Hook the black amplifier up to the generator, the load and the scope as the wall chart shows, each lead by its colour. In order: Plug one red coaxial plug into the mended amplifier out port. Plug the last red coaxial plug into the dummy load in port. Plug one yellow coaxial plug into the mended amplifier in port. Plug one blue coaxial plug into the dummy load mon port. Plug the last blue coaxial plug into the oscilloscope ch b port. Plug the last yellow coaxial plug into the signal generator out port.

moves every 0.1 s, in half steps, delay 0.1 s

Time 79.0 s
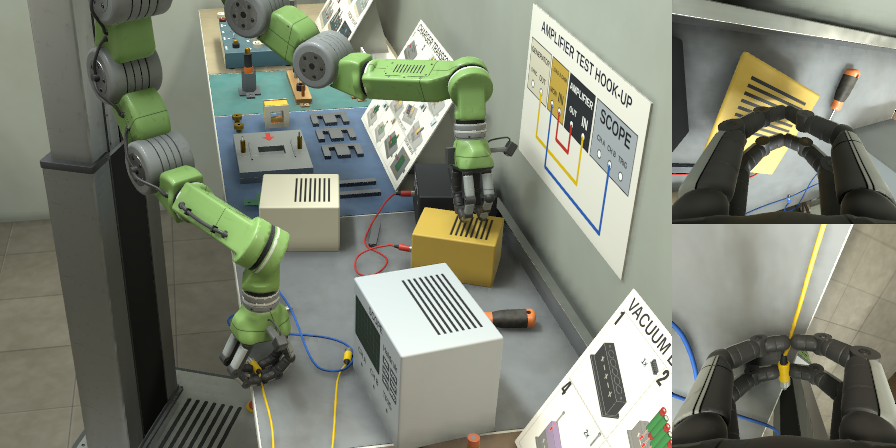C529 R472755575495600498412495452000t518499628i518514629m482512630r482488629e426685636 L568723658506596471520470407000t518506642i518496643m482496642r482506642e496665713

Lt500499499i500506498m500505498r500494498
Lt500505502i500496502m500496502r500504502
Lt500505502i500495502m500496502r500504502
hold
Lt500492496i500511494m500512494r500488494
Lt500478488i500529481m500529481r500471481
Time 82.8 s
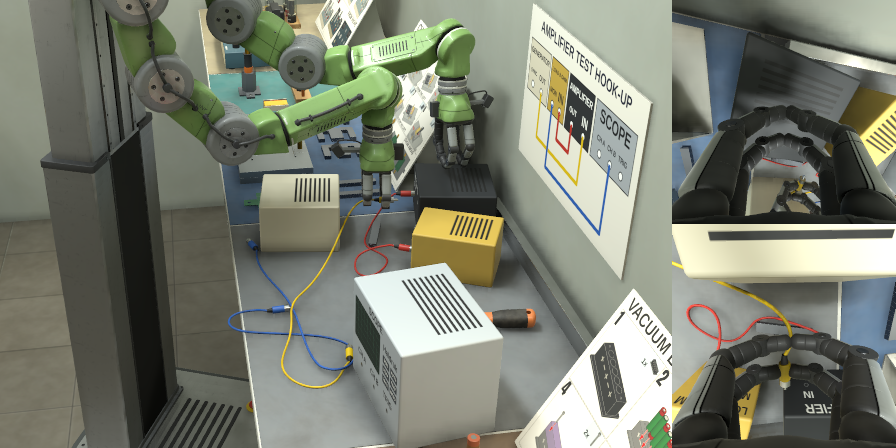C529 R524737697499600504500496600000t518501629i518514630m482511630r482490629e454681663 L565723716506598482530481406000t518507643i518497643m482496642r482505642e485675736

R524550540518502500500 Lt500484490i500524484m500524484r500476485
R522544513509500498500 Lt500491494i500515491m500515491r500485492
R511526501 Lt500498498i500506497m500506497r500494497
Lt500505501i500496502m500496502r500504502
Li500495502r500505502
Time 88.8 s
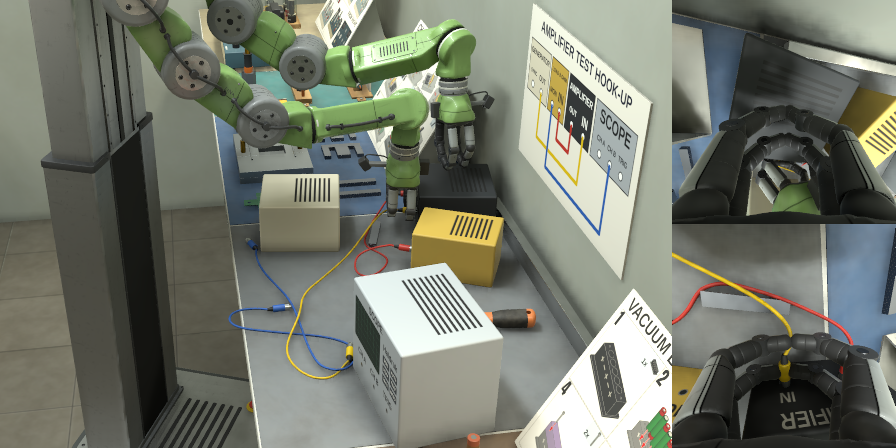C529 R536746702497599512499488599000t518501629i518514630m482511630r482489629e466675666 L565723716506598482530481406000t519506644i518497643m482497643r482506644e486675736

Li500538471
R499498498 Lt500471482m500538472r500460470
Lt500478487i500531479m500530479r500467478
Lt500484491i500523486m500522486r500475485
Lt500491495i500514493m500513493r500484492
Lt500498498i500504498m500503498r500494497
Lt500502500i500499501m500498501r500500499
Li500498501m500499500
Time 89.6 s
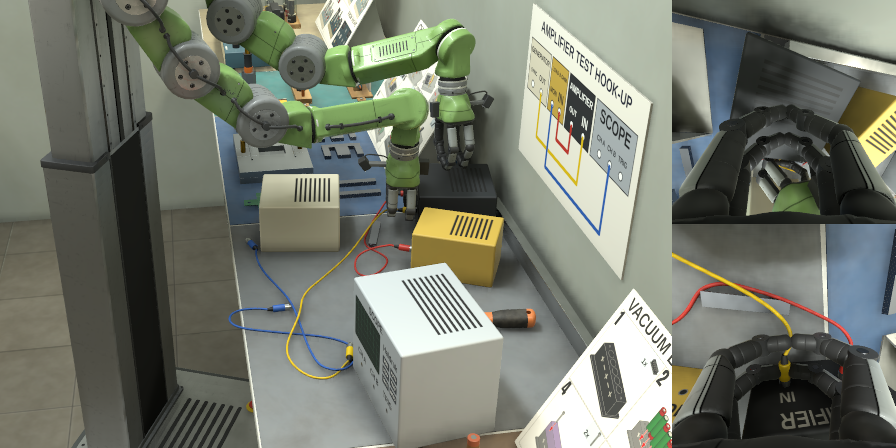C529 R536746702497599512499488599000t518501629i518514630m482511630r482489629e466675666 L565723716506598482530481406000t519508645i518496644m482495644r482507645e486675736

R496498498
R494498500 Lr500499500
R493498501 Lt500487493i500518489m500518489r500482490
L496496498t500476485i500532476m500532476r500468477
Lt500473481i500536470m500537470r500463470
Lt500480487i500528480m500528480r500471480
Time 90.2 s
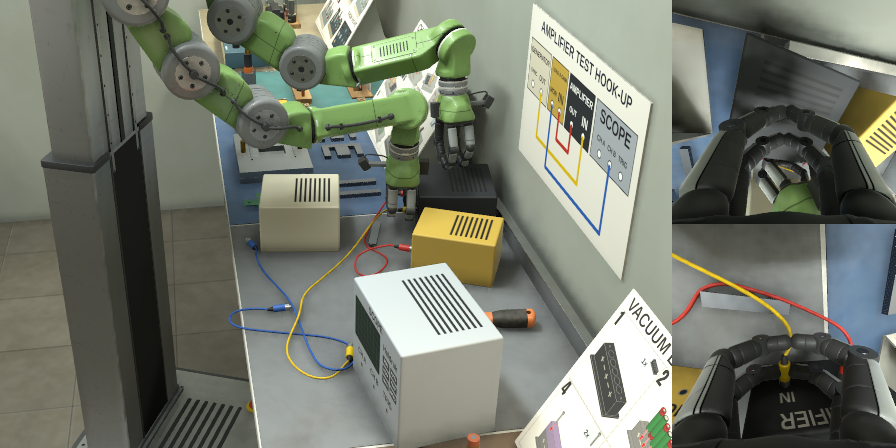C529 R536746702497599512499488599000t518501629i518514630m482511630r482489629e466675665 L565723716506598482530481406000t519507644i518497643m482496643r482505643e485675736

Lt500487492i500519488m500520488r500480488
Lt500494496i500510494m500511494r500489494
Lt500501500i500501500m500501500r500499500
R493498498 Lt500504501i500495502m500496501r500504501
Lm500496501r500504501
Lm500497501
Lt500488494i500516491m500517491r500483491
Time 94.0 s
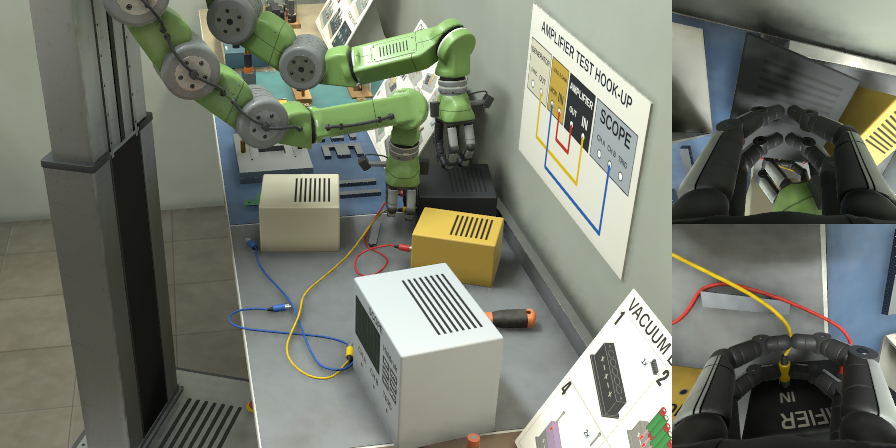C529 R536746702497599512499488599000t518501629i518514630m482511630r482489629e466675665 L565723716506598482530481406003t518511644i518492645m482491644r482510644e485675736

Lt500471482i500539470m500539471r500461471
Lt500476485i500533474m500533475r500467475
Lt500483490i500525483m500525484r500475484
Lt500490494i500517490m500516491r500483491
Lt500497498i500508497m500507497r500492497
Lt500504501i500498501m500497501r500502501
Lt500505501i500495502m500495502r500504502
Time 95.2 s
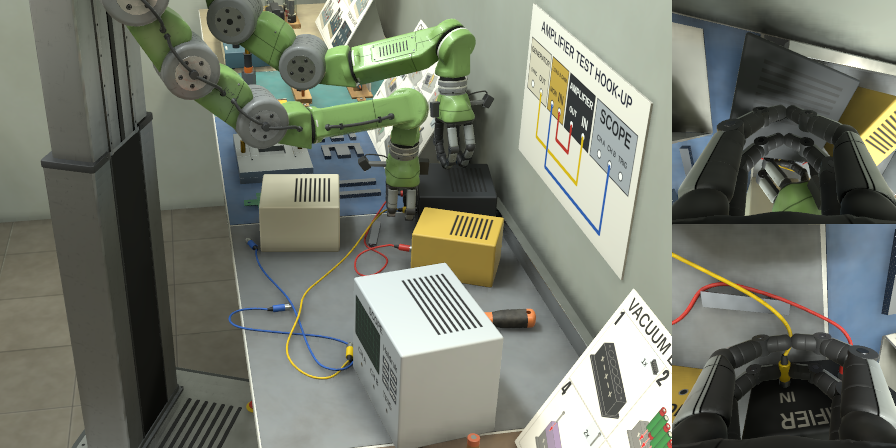C529 R536746702497599512499488599000t518501629i518514630m482511630r482489629e466675665 L565723716506598482530481406000t518507642i518497643m482495642r482506642e485675736

Lt500481488i500528480m500527481r500473481
Lt500488493i500520488m500519489r500481489
Lt500494497i500511494m500510495r500490495
Lt500501500i500501499m500501500r500500501
Lt500505502i500495503m500495503r500505503
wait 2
Lt500492497i500512494m500512494r500488494
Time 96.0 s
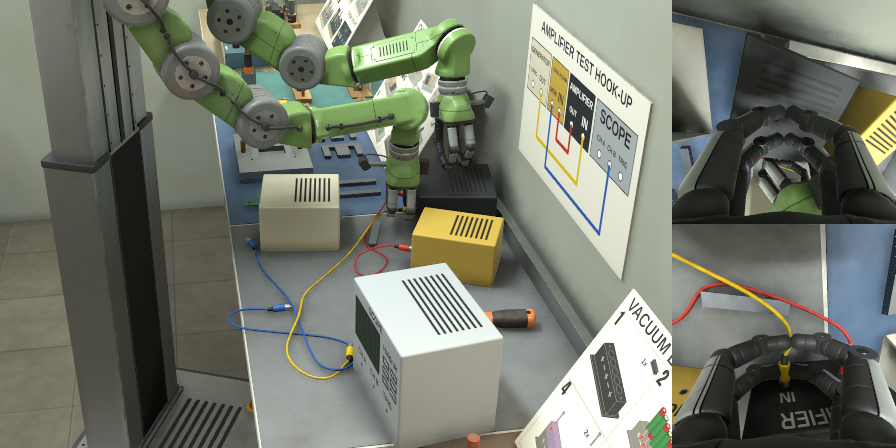C529 R536746702497599512499488599000t518501629i518514630m482511630r482489629e466675665 L565723716506598482530481406003t518511644i518492645m482491644r482509645e485675736

Lt500478488i500530480m500530481r500470481
Lt500471481i500539468m500539470r500461470
Lt500477485i500532475m500533476r500467476
Lt500484490i500524483m500524484r500476484
Lt500491495i500516491m500516491r500484491
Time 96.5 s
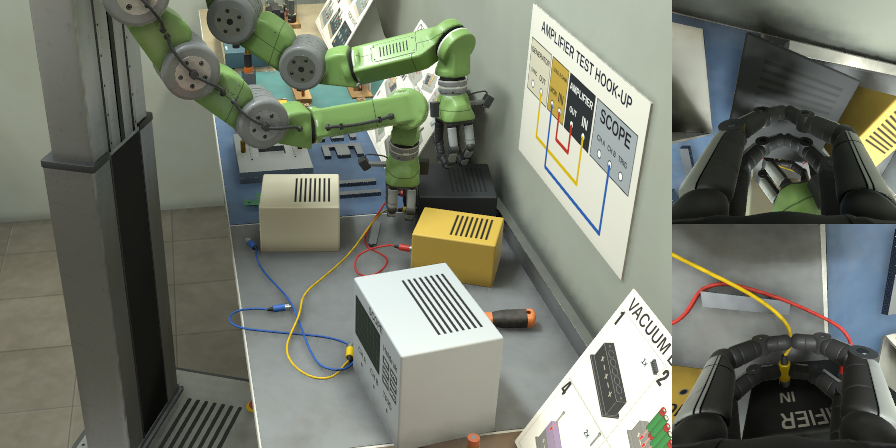C529 R536746702497599512499488599000t518501629i518514630m482511630r482489629e466675665 L565723716506598482530481406000t518507642i518496643m482496642r482506643e485675736

Lt500498499i500507497m500506497r500493497
Lt500505502i500497502m500496502r500503502
Lt500505502i500495502m500495502r500504502
hold
Lt500495498i500506497m500507497r500494497
Lt500481491i500524485m500525486r500476486
Lt500471482i500538471m500538472r500463472
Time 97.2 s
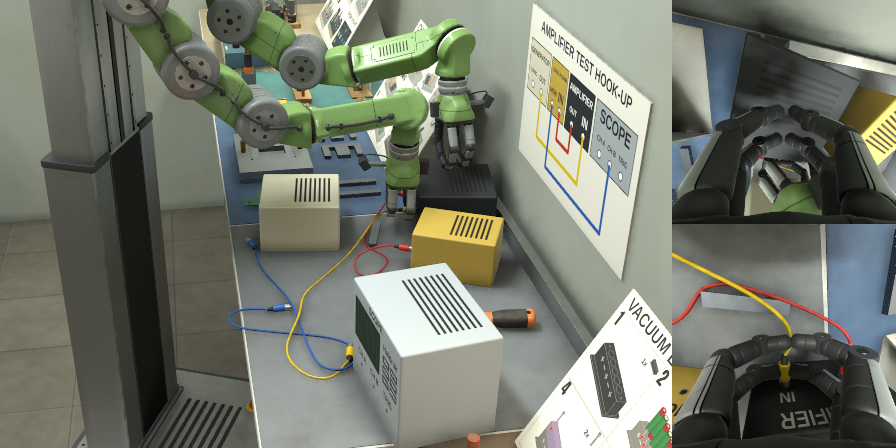C529 R536746702497599512499488599000t518501629i518514630m482511630r482489629e466675665 L565723716506598482530481406000t518509643i518495644m482494643r482507643e485675736

Lt500476485i500532475m500533475r500467475
Lt500484490i500525484m500524484r500475484
Lt500491495i500516491m500516491r500484491
Lt500497498i500507497m500506497r500493497
Lt500504502i500497502m500497502r500503502
Lt500505501i500495502m500495502r500504502
Lt500504501i500496502
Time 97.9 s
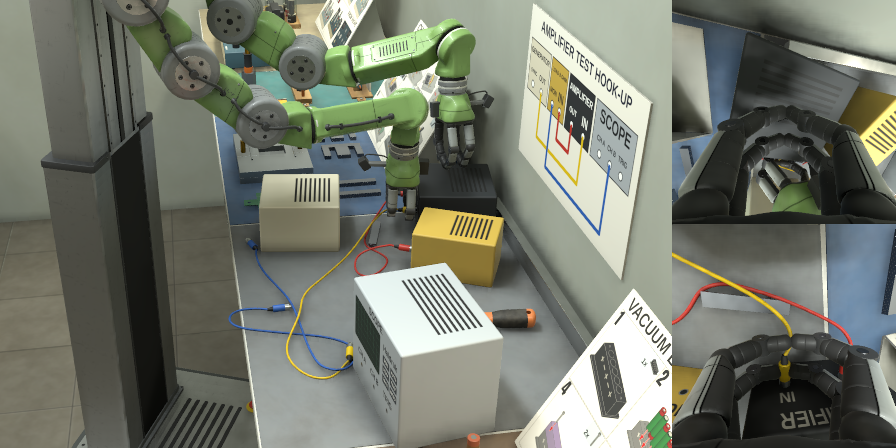C529 R536746702497599512499488599000t518501629i518514630m482511630r482489629e466675665 L565723716506598482530481406000t518509644i518495644m482494644r482507644e485675736

Lt500496498i500506497m500506497r500493497
Lt500482491i500525485m500525485r500475485
Lt500471483i500538471m500538472r500462472
Lt500475485i500533475m500534475r500466475
Rt500510490i500478485m500477484r500522485 Lt500482490i500525483m500526483r500475483
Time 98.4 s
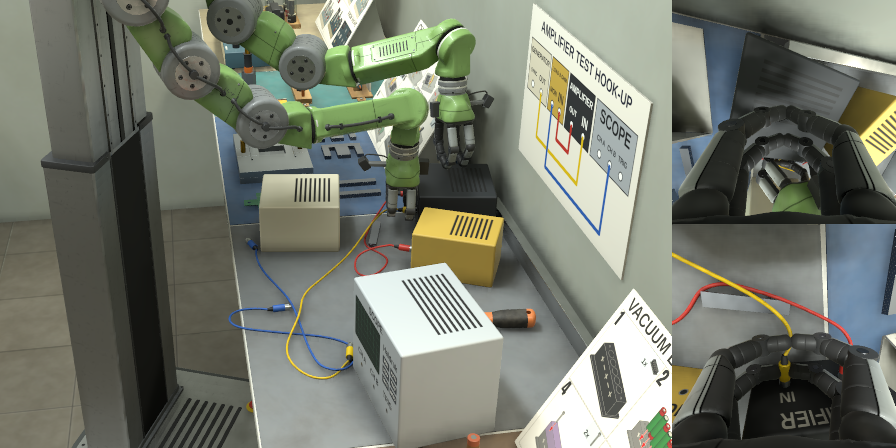C529 R536746702497599512499488599000t518501629i518514630m482511630r482489629e466675665 L565723716506598482530481406000t518506642i518497643m482496642r482505642e485675736

Rt500496497i500491494m500491494r500508495 Lt500490494i500517490m500517490r500483490
Rt500482502i500503500m500505500r500494501 Lt500497497i500508496m500508496r500492496
Rt500480502i500507501m500509500r500491501 Lt500504501i500498501m500498501r500502501
Rt500482502i500510502m500510500r500491501 Lt500504501i500495502m500496502r500504502
Rt500493501i500506502m500507501r500493501 Lm500496502
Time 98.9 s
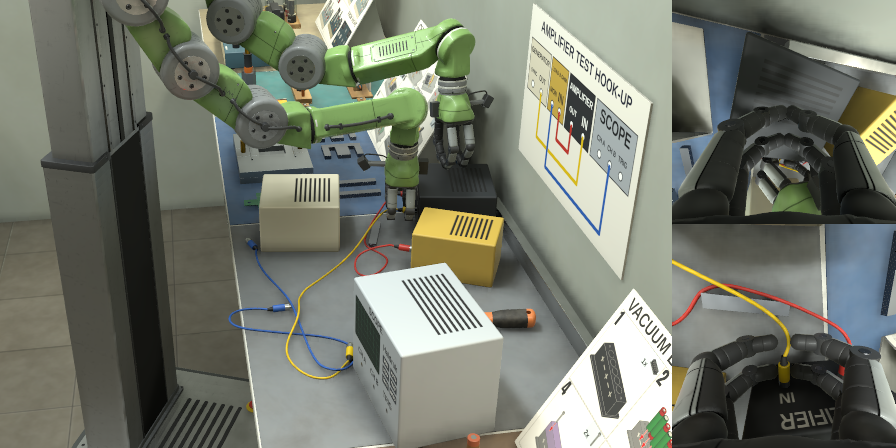C529 R535746702497599512499488599021t518481631i518518630m482518630r482482630e466676665 L565723716506598482530481406000t518510643i518495644m482493643r482508644e485675736

Rt500499500i500502501m500502501r500498501 Lt500498500i500502500m500501499r500499499
R499496498 Lt500484493i500521488m500520488r500480488
R493470492499496498500r500501500 Lt500473485i500536474m500535475r500465475
R488434484496490498500m500499500 Lt500474484i500534473m500534474r500466474
R475420463487476498500 Lt500482489i500527481m500525483r500474483
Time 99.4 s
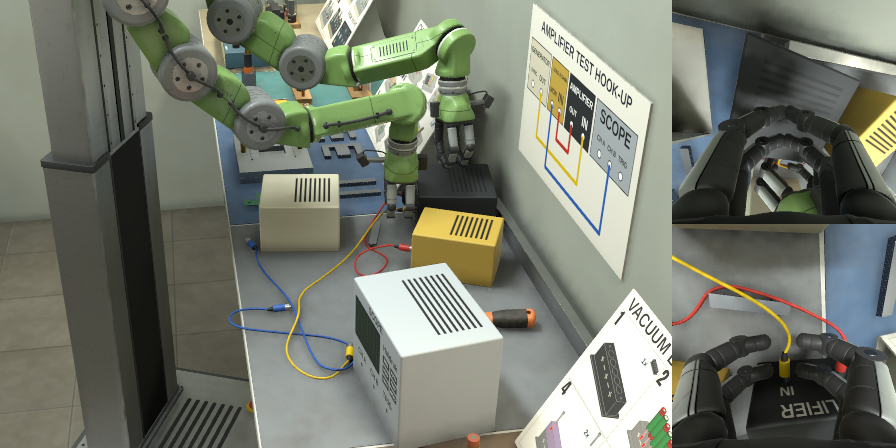C529 R535739700498599510495489599024t518480631i518520631m482520631r482480631e464676665 L565723716506598482530481406000t518506643i518496643m482496642r482505642e485675736

R463420442480458496500 Lt500489494i500518489m500517491r500483491
R445434431483442496500 L500492473500502500500t500496497i500509495m500508496r500492496
R433446426493434498500 L505484442503504500500t500503501i500499501m500498502r500502502
R421462431497430500500 L510484417515506502500t500505501i500496502m500495502r500505502
R416476441500428500500 L515488399528508507500r500504502
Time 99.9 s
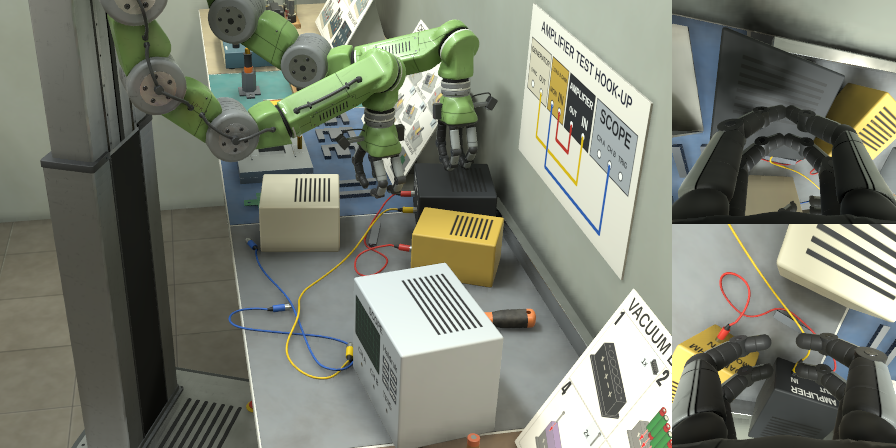C529 R520723683501600500446500584024t518480631i518520631m482520631r482480631e449680657 L566721706504599486527486405000t518509644i518494644m482493644r482508644e489671731

R412486452498428501500 L515494393518512505500t500500499i500501499m500501499r500499499
R411492459498428501500 L515496396499514498500t500485493i500520488m500520489r500479489
R407496464498428501500 L510498409479512494500t500474485i500535474m500535475r500465475
R404500467498428501500 L509498420464510492500t500475484i500534473m500534474r500466474
R402502467498428501500 L511500424466508492500t500483490i500526482m500526483r500475483
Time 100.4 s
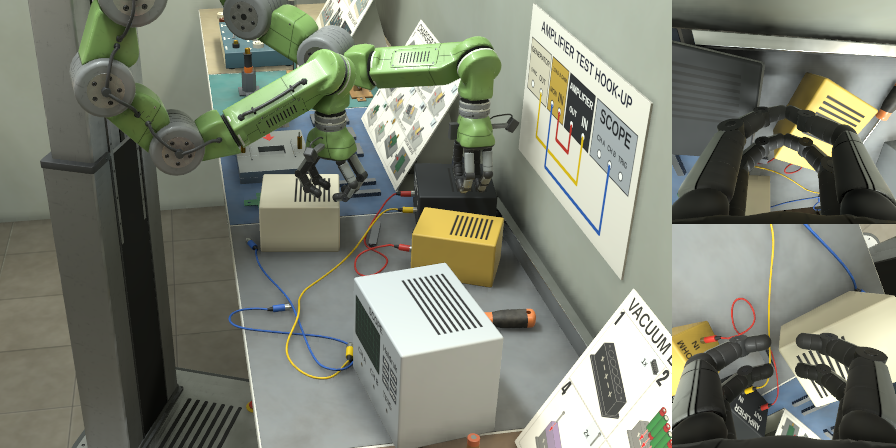C529 R496720672501600501405501532024t518480631i518520631m482520631r482480631e425681648 L571721678502598482517481403000t518506642i518496643m482496642r482505642e497665719

R397508465498428501500 L512502423476508494500t500490494i500517489m500517490r500483490
R396524463498432501500 L510508430t500497498i500508496m500508496r500492496
R400542462498438501500 L508512448t500504501i500498501m500498501r500502501
R421562471500454503500 L505508472t500505502i500495503m500495503r500505503
R447578482500472503500 L501502492r500504502
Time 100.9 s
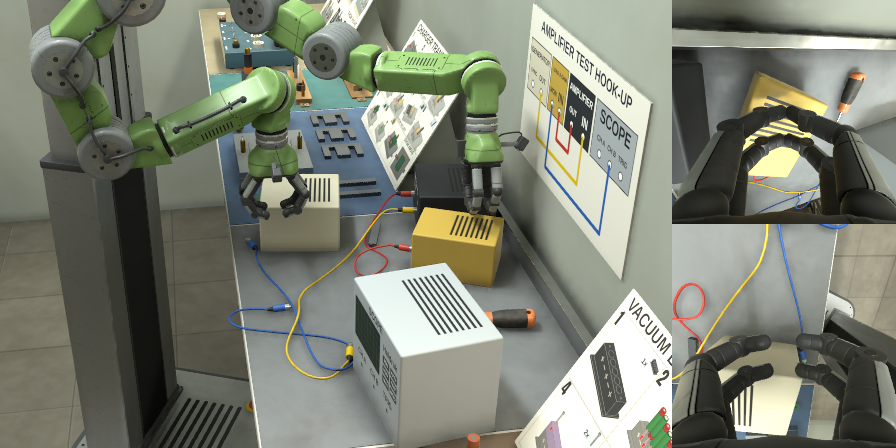C529 R470729662500600501403501474024t518480631i518520631m482520631r482480631e397680639 L573723662504596472513472405000t518510643i518494644m482493643r482508643e501660713

R472574493498486501500 Lt500499500i500502500m500501500r500499500
R490560501 Lt500484493i500522487m500521488r500479488
R497536503 Lt500473485i500536473m500535474r500464475
Lt500474484i500534473m500534474r500466474
Lt500482489i500526482m500525483r500474483
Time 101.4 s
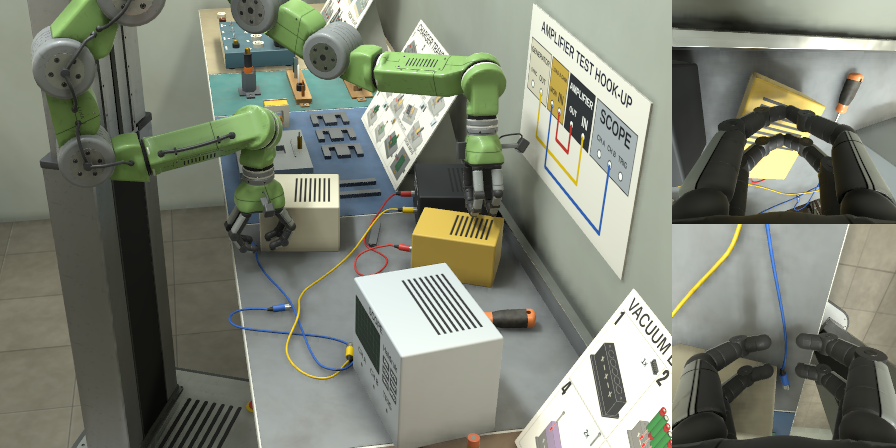C529 R467743661500600500405500468024t518480631i518520631m482520631r482480631e393682638 L573723662504596472513471405000t518506643i518497643m482496642r482505642e501661713

Lt500489493i500518489m500517490r500483490
Lt500496497i500509495m500508496r500493496
Lt500503501i500499501m500498501r500502501
L498500504t500505501i500495502m500495502r500505502
R498498504 L500500506t500504501r500504502
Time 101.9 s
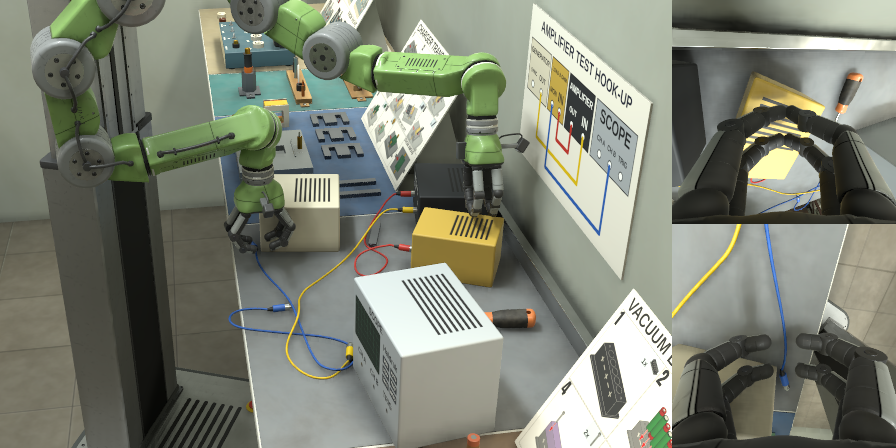C529 R467743661500600500405500468024t518480631i518520631m482520631r482480631e393682638 L573723662504596472513471405000t518509643i518495644m482493643r482508643e501661714

Lt500500499i500501500m500501500r500499500
Lt500485493i500520488m500520489r500480489
R498500501 Lt500474485i500535474m500535475r500465475
Lt500475485i500534473m500534474r500466474
Lt500483490i500525482m500525483r500475483
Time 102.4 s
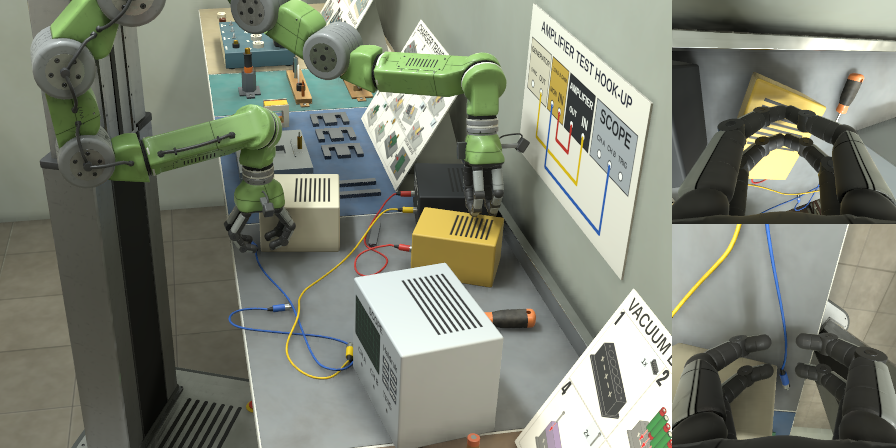C529 R467742661500600500405500468024t518480631i518520631m482520631r482480631e393682638 L573723663504596472513471405000t518506642i518496643m482496642r482505642e501661714

Lt500490495i500517490m500517491r500483491
Lt500497498i500508496m500508497r500492497
Lt500504501i500498501m500498501r500502501
Lt500506502i500495503m500495503r500505503
Lm500496502r500504502
Lt500496499i500505498m500504498r500495498
Lt500482491i500525484m500524485r500476485
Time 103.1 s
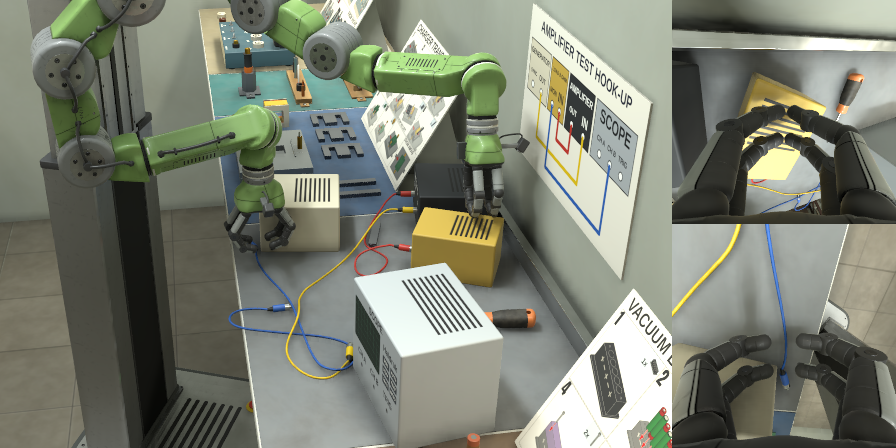C529 R467742661500600500405500468024t518480631i518520631m482520631r482480631e393682638 L573723663504596472513471405004t518512644i518492646m482491645r482510645e501661714

Lt500471483i500538470m500537471r500463472
Lt500475484i500533473m500533474r500467474
Lt500482490i500526483m500525484r500475484
Lt500490494i500517490m500516491r500484491
Lt500496498i500508496m500507497r500493497
Lt500503501i500499501m500498502r500502502
Lt500505502i500495503m500495503r500505503
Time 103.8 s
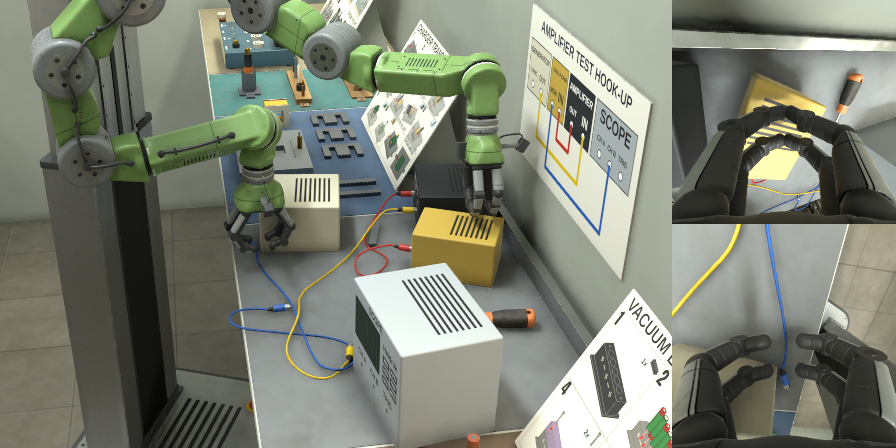C529 R467742661500600500405500468024t518480631i518520631m482520631r482480631e393682638 L573723663504596472513471405000t518508643i518496643m482495643r482507643e501661714

Li500496502m500496502
hold
Lt500488494i500517490m500517490r500482490
Lt500475486i500533476m500533477r500466477
Lt500472482i500537470m500537471r500463471
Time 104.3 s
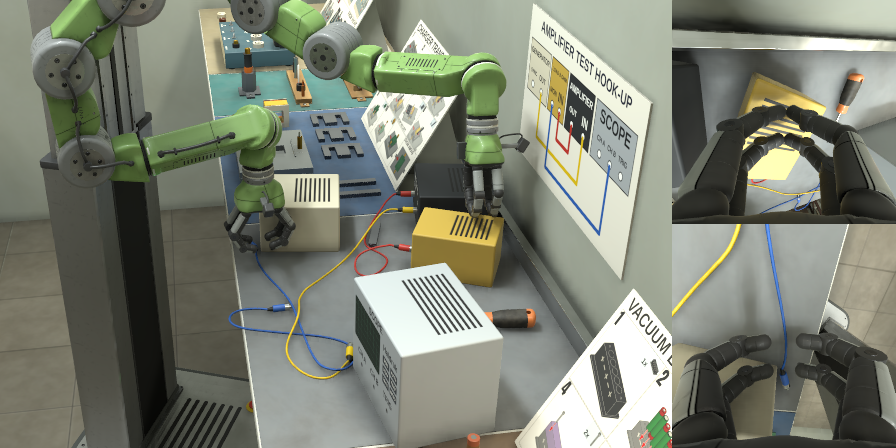C529 R467742661500600500405500468024t518480631i518520631m482520631r482480631e393682638 L573723663504596472513471405000t518507642i518497643m482495642r482506642e501661714

Lt500478487i500530478m500530479r500470479
Lt500485491i500522485m500522486r500478486
Lt500492496i500514493m500513493r500487493
Lt500499499i500504499m500504499r500496499
Lt500505502i500496503m500495503r500505503
Li500496502
hold
Lt500493497i500510495m500510495r500489495
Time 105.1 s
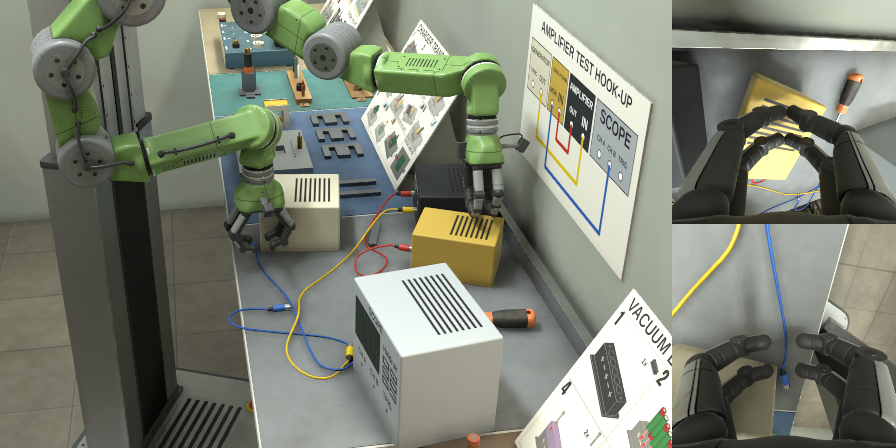C529 R467742661500600500405500468024t518480631i518520631m482520631r482480631e393682638 L573723663504596472513471405001t518511644i518493645m482492644r482509645e501661714

Lt500480489i500527482m500528482r500472482
Lt500471482i500538470m500538470r500461470
Lt500477486i500531477m500531477r500468477
Lt500484491i500523485m500523486r500477485
Lt500491495i500514492m500514493r500486492
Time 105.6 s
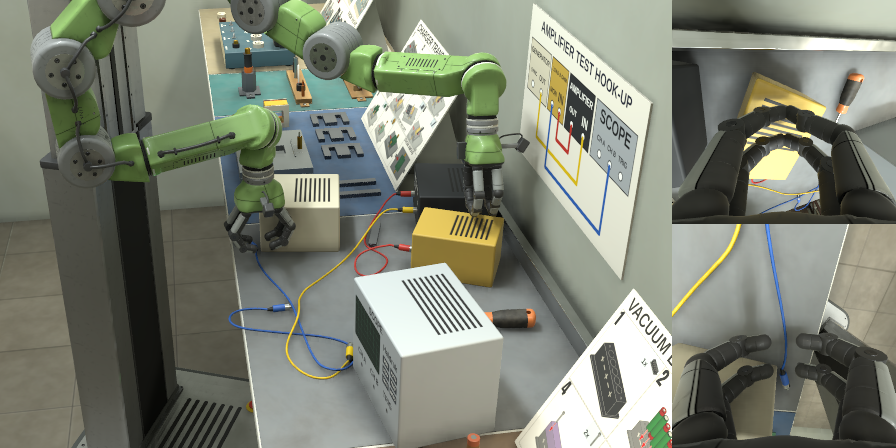C529 R467742661500600500405500468024t518480631i518520631m482520631r482480631e393682638 L573723663504596472513471405000t518507643i518496643m482496642r482506643e501661714

Lt500498499i500505498m500504498r500495498
Lt500505501i500496502m500495502r500504502
Li500496502r500504502
Li500496502
Lt500493497i500510495m500510495r500490495
Lt500480490i500527483m500528484r500472483
Lt500471482i500538469m500538471r500461470
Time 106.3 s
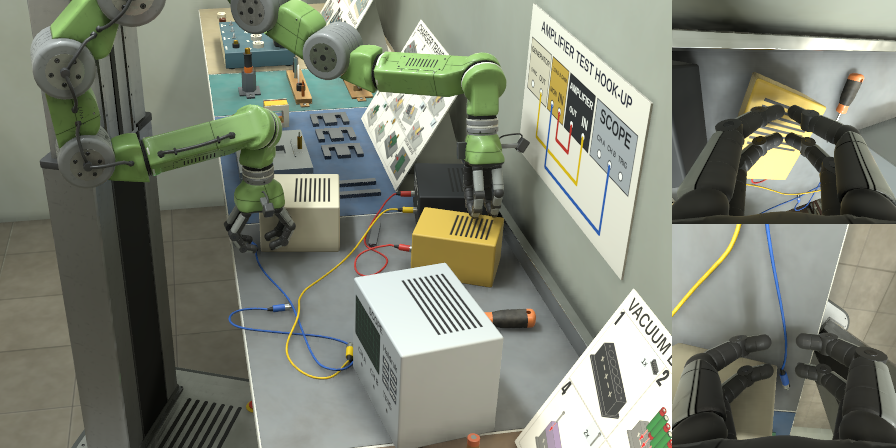C529 R467742661500600500405500468024t518480631i518520631m482520631r482480631e393682638 L573723663504596472513471405000t518508643i518496643m482494642r482507643e501661714

R498510501 Lt500478487i500530478m500531479r500469478
R497536500502502499500 Lt500485492i500522486m500522487r500477486
R497552497 Lt500492496i500514493m500513494r500486493
R497548497 Lt500499500i500504499m500504499r500496499
R497536500 Lt500505502i500496502m500496502r500504502
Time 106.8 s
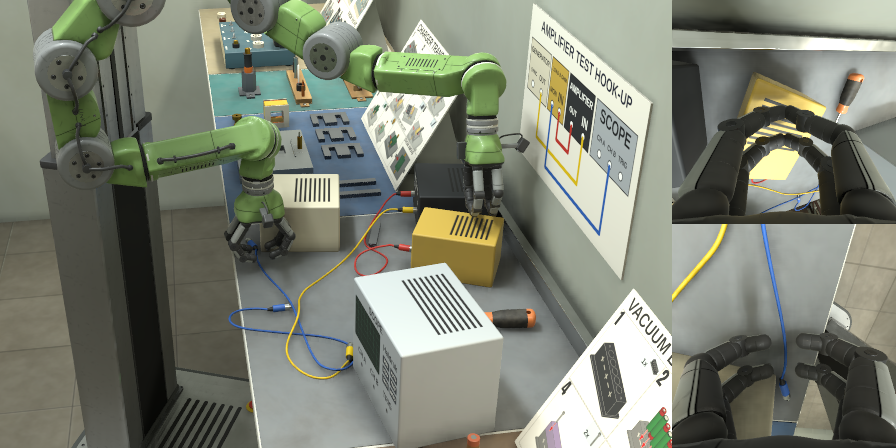C529 R467751661500600501405500469024t518480631i518520631m482520631r482480631e393683638 L573723663504596472513471405000t518507643i518496643m482495643r482506643e501661714

R498522501 Li500496502m500496502
R498510501
R498504501 Lt500492496i500512494m500512494r500488494
R498504501 Lt500478488i500529480m500529481r500471481
Lt500471481i500538469m500537470r500463470
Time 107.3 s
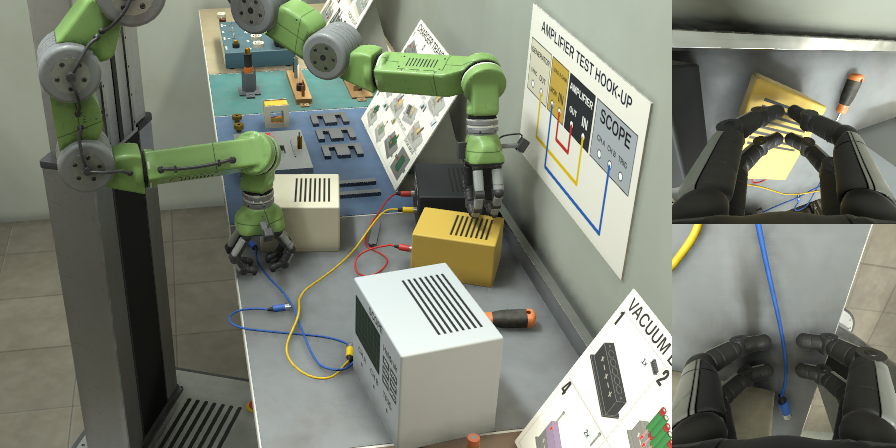C529 R466755661500600501405500469024t518480631i518520631m482520631r482480631e393684638 L573723663504596472513471405000t518508643i518496644m482495643r482507643e501661714

Rt501500500i500499500 Lt500478487i500530478m500530478r500470478
Rt500504500i500496500m500495500r500505500 Lt500485492i500522486m500521487r500478487
Ri500495500 Lt500492496i500513493m500512494r500487494
Rt500504500r500505500 Lt500499499i500504499m500503499r500497499
Rt500503500i500495500m500495500r500505500 Lt500505501i500496502m500495502r500505502
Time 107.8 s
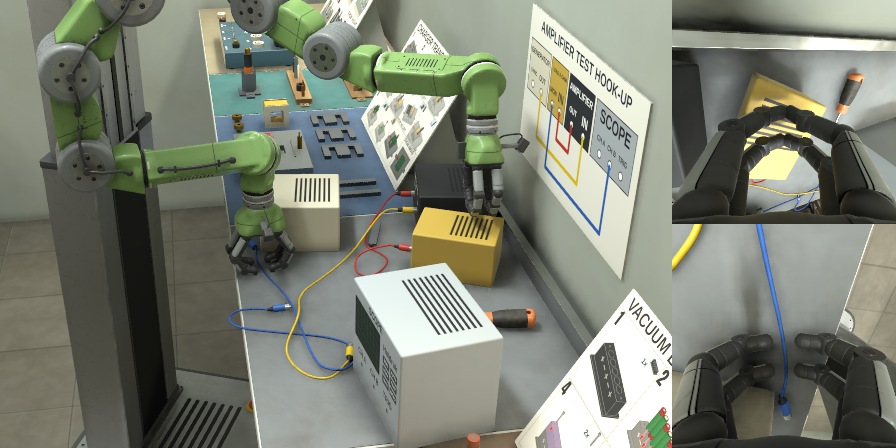C529 R467755661500600501405501469018t518483630i518517630m482516630r482484631e393684638 L573723663504596472513471405000t518507643i518496643m482495642r482506643e501661714

R497502500t500503500i500496500m500495500r500505500 Li500496502
Ri500496500m500495500r500505500 Lt500503501
Rt500503500i500496500m500495500r500505500 Lt500491496i500511494m500512494r500488494
Rt500503500i500496500m500495500r500505500 Lt500478489i500529481m500529482r500471482
Rt500504500i500496500m500495500r500505500 Lt500471482i500538469m500538471r500462471
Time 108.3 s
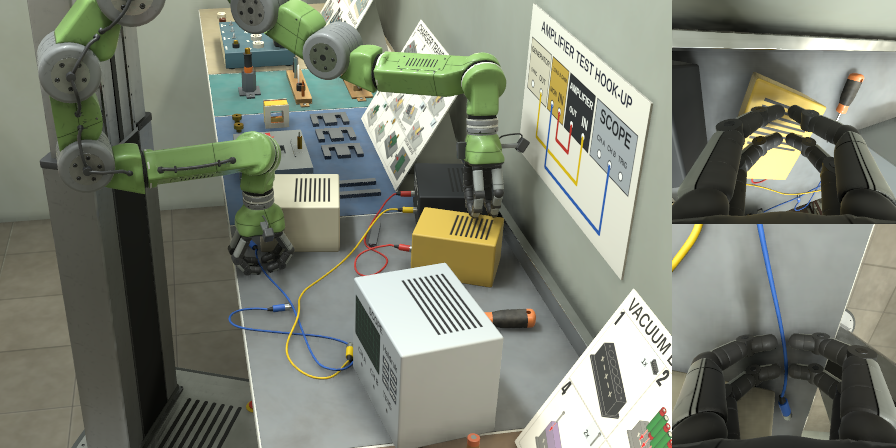C529 R467755661500600501405501469009t518487630i518512630m482510630r482490630e393684638 L573723663504596472513471405000t518508643i518496644m482495642r482507643e501661714

Rt500504500i500496500m500495500r500505500 Lt500478487i500530478m500530479r500469479
Rt500504500i500496500m500495500r500505500 Lt500486492i500523486m500522487r500478487
Rt500504501i500496501m500495500r500505500 Lt500493496i500514493m500513494r500487494
Rt500504500i500496500m500494499r500506499 Lt500500499i500504498m500503499r500496499
Rt500504500i500495500m500499499r500502499 Lt500505502i500496502m500496502r500504502
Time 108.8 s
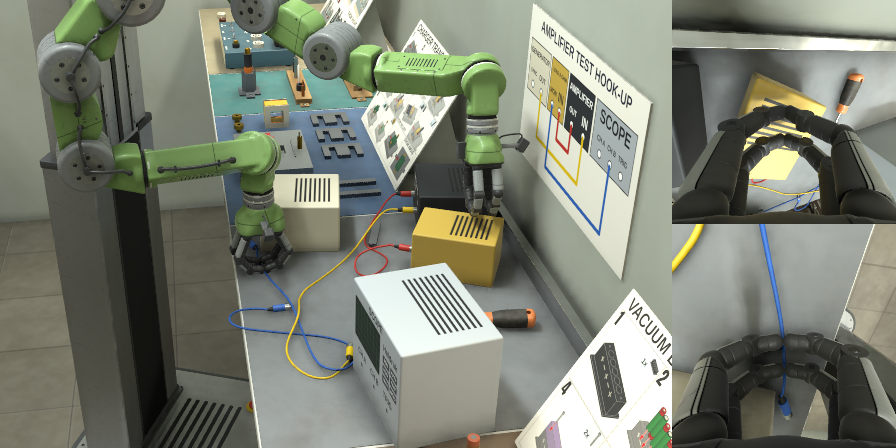C529 R467755661500600501405501469000t518492631i518507631m482508632r482492632e393684638 L573723663504596472513471405000t518507643i518496644m482495643r482506643e501661714

Rt500505500i500494500 Lm500496502r500504502
Rt500502498i500497498m500496497r500504497 Lt500503501
Rt500504497i500493496m500492496r500508496 Lt500491496i500512494m500512494r500488494
Rt500507494i500489492m500488493r500512493 Lt500479488i500529480m500529481r500471481
Ri500488492m500487492r500513492 Lt500471482i500538469m500537470r500462470
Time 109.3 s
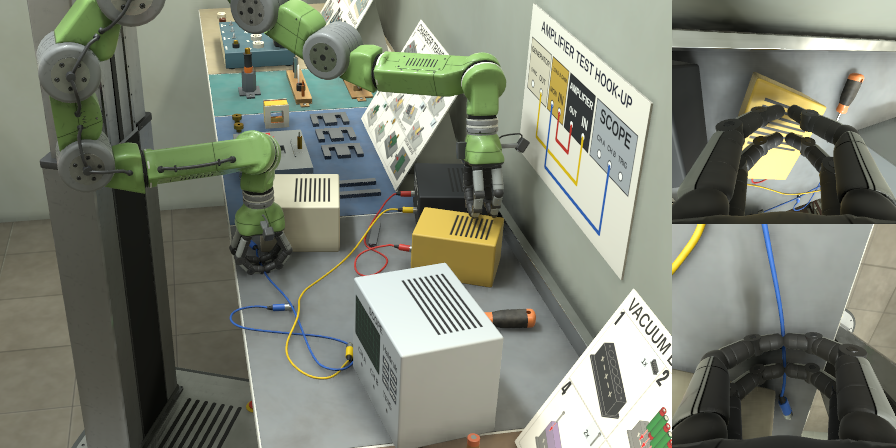C529 R467755661501600501405501469000t518493631i518507631m482508631r482493631e393684638 L573723663504596472513471405000t518508643i518496644m482495643r482507643e501661714

Rt500508495i500488493 Lt500478487i500530478m500530478r500470479
Rm500487493 Lt500485492i500522486m500521486r500478487
Lt500492496i500514493m500512494r500487494
Lt500499499i500504499m500503499r500497499
Lt500505501i500496502m500495502r500505502
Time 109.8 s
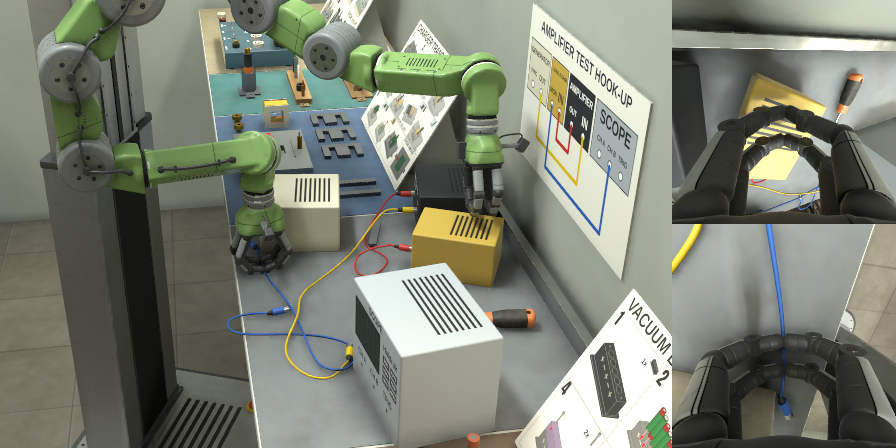C529 R467755661501600501405501469000t518493631i518506631m482507631r482493631e393684638 L573723663504596472513471405000t518507643i518496643m482495642r482506642e501661714

R499504496
R504502480498502501500 Lt500503501
R511500461498506501500 Lt500494498i500508496m500509496r500491496
R519500446500512500500 Lt500481491i500526484m500526485r500474485
R521500439500516500500 Lt500471482i500538470m500539471r500461471
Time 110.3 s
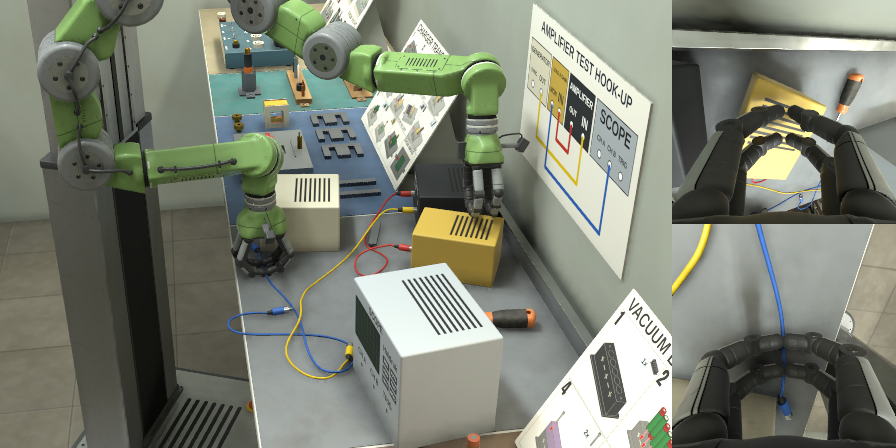C529 R469755655500600501404500472000t518493631i518506631m482507631r482493631e393684642 L573723663504596471513471405000t518509643i518496644m482494643r482507643e501661714

R522500438499516498500 Lt500476486i500532476m500532477r500468477
R522500441499514498500 Lt500484490i500524484m500524485r500476485
R519500449 Lt500491495i500515491m500515492r500485492
R514500461i500489493m500488493 Lt500498499i500506498m500505498r500494498
R506500479t500502497i500495496m500494495r500506495 Lt500505501i500496502m500496502r500504502
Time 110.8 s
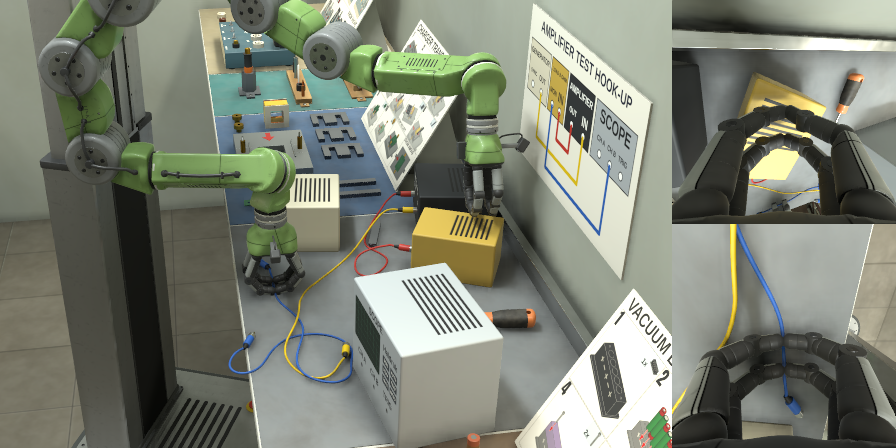C529 R475755640501600501402501483000t518493631i518506631m482507631r482493631e398685648 L573723663504596471513471405000t518507643i518496643m482495642r482506642e501661714

Rt500493499i500506498m500505498r500495498 Li500496502m500496502r500504502
Rt500488499i500512499m500512499r500489499
R498500501t500488501i500514501m500513500r500487500 Lt500494498i500508496m500508496r500492496
Rt500493501r500490501 Lt500481490i500526483m500526484r500474484
R498498501500502500500i500504501m500504501r500496501 L498498501t500471482i500538469m500538470r500462470
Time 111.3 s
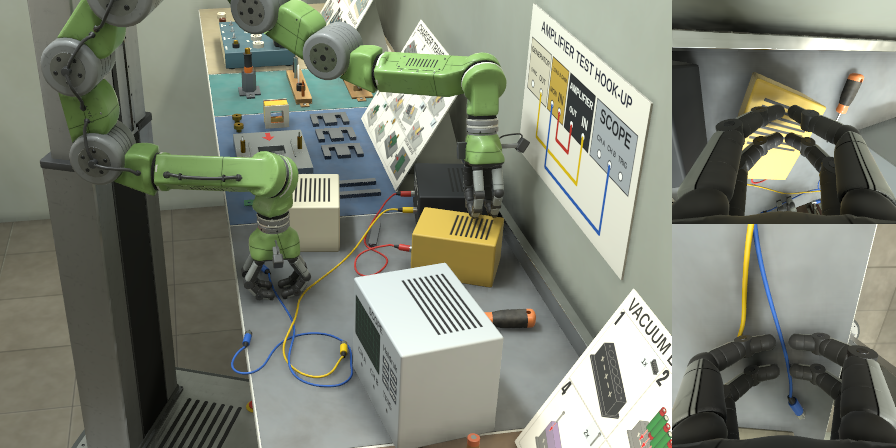C529 R475755638501600500402501483019t518482630i518517630m482518630r482483630e398685649 L573723663504596472513471405000t518509643i518496644m482494643r482507643e501661714

Rr500499500 Lt500476486i500532476m500532477r500468477
Lt500484491i500523485m500524485r500476485
Lt500491495i500515492m500515492r500485492
R500500506 Lt500498499i500506498m500506498r500494498
R496500522 Lt500505501i500496502m500496502r500504502
